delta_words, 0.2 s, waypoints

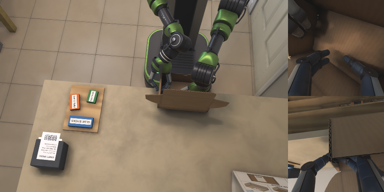R 53 1147 497, -4 79 -61, 99 -3 -10, 4, tips 0 -11 144, 12 10 144, -12 10 144. L 164 1163 454, -46 88 -9, 87 47 15, 33, tips 0 26 145, 12 -24 147, -12 -23 146. Base. Camera 1193, -2 93 37, 100 2 0

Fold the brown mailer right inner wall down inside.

R down 1 near 1 tipaway 0 close 4t500512495i500487494m500481490 L up 32 near 1 tipleft 1 open 31t500531501i500500500m500500500 B500500500
